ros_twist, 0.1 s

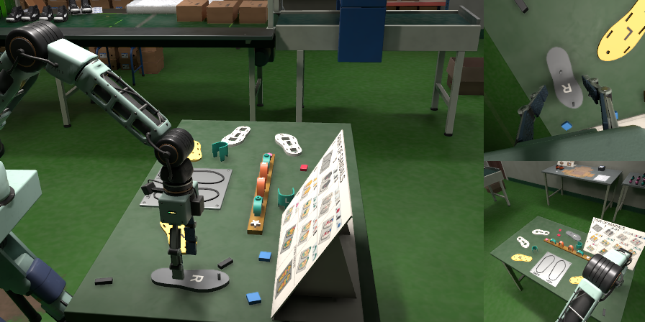R 562 -129 881, 0 0 -100, 14 99 0, 84. Base. Camera 793 -1129 1616, -8 90 -43, 100 8 -3

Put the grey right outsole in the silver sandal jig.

twist: {linear: {x: 0.000, y: 0.000, z: 0.000}, angular: {x: 0.00, y: 0.00, z: 0.00}}
gripper: {position: 0.084}
cmd_vel: {linear: {x: 0.000, y: 0.000}, angular: {z: 0.00}}
